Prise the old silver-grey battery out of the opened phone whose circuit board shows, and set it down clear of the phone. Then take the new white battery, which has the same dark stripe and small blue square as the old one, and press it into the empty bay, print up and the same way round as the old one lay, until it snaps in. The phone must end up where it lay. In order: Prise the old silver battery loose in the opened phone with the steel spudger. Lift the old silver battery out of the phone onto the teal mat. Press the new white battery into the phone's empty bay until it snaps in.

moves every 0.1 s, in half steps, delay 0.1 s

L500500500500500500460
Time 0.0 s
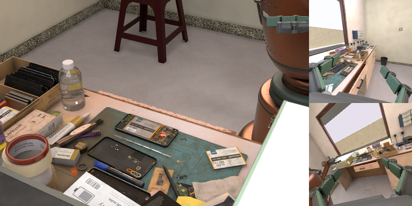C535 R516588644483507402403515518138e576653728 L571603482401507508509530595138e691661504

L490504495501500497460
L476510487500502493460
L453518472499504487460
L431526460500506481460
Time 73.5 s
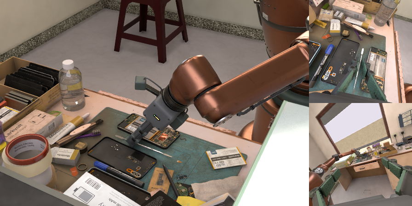C535 R516588644483507402403515518138e575653728 L487659440450582529549500587011e599597457

L501484502498494501500
L501472502498484501500
L501464502499468503500
L503464505500454504540
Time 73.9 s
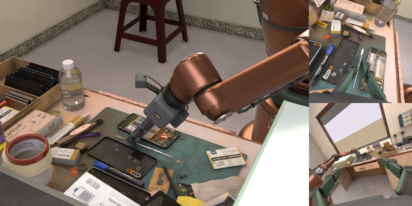C535 R516588644483507402403515518138e575653728 L487658440449582527547500589011e601595457

L505468513499442505540
L508470521500434507540
L509478527499434505540
L510486532500436507540
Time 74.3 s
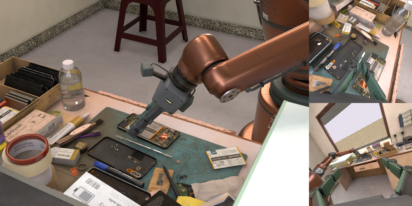C535 R516588644483507402403515517138e575653728 L487652442442581509518502598011e609582457

L511494533500438504540
L511498533501440506540
L511498533500438504540
L510500532499434505540
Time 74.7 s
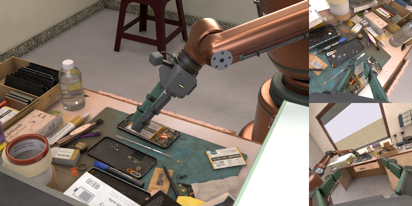C535 R516588644483507402403515518138e575653728 L489651447440579487482502598028e612574458

L510502532499430505540
L509506530498426508540
L507510526498428508532e438562498
L505516520497434507500
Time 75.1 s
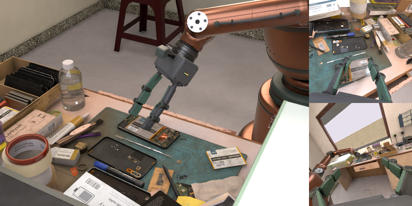C535 R516588644483507402403515518138e575653728 L491652453446577465447501585064e608578458

L503518512498444504500
L502520508499458503500
L502518503499472503500
hold
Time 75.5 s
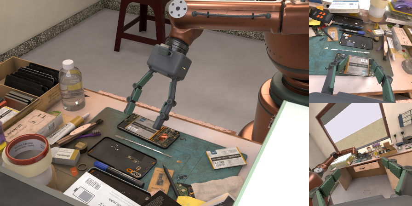C535 R516588644483507402403515518138e576653728 L491655456458575448422500562087e598588458

L503506501
L501502502500498500500
hold
L500500500
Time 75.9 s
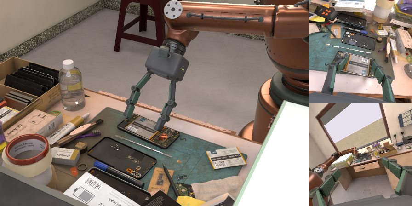C535 R516588644483507402403515518138e576653728 L491656456461574445418499557087e596591459

hold
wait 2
L501500497
hold
hold
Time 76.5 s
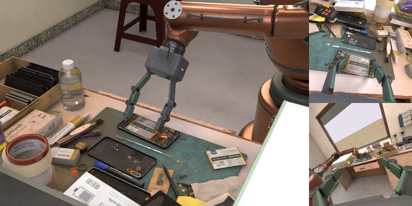C535 R516588644483507402403515518138e576653728 L491656456461574445418499557087e596591459

hold
L503504501
L504508502
L503512501
L501512502
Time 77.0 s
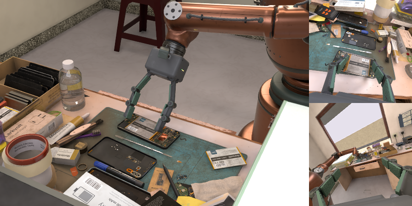C535 R516588644483507402403515518138e576653728 L491657456461574445418499557087e596591459

L500510500499500498500
L500508500
hold
hold
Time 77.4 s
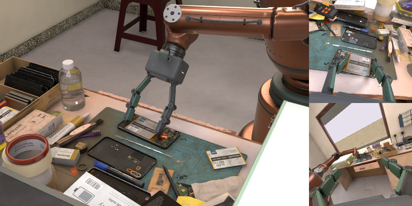C535 R516588644483507402403515518138e576653728 L491659456462574445418500557087e595592459

L502504499500500500492
hold
hold
hold
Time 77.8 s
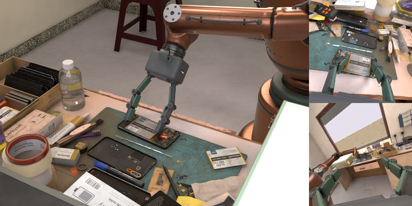C535 R516588644483507402403515518138e576653728 L492658456462574445418500557080e595592459

L499506498
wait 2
L500504500
L500502500
L500500500
L500498500
hold
L501496502
L501494502
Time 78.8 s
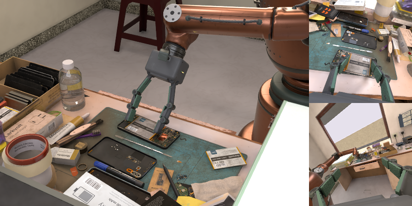C535 R516588644483507402403515518138e576653728 L492658456462574445418500557080e595592459

L501492502
L501492502
L500490500
L500486500
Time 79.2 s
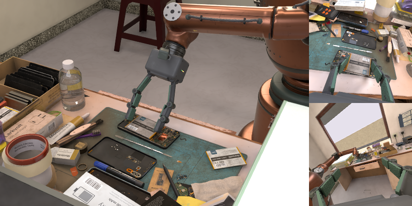C535 R516588644483507402403515518138e576653728 L492657456462574445418500557080e595591459

L500486500
hold
hold
hold
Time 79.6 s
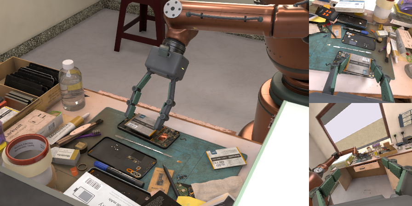C535 R516588644483507402403515518138e576653728 L491656456462574445418500557080e596591459

hold
L490492511
L478486525500498500500
L461482544500496500500
L447484560500494500500
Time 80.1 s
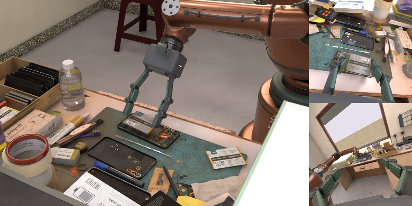C535 R516588644483507402403515518138e576653728 L489654458462574445418500557080e594591459

L437488573500494500500
L429492580500492500500
L425496585500492500500
L425500585500492500500
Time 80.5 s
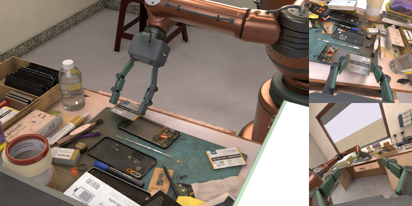C535 R516588644483507402403515518138e576653728 L479653470465575444415500553080e581599464

L431510576498494501500
L445520563498494501500
L464528540
L481532523
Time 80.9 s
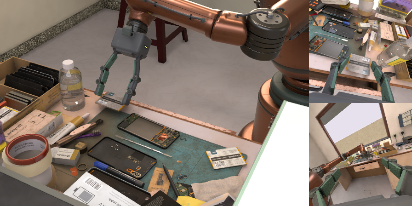C535 R516588644483507402403515518138e576653728 L468655482467574442413501549080e566606474

L493526509
L498518504501500502500
L500508500
hold
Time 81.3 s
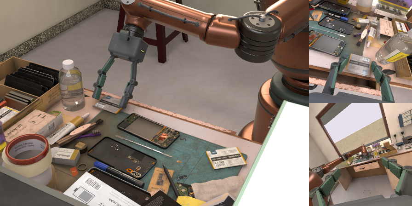C535 R516588644483507402403515518138e576653728 L466659484467574442413500549080e563609477

hold
L502500499500500500506
hold
L500500500
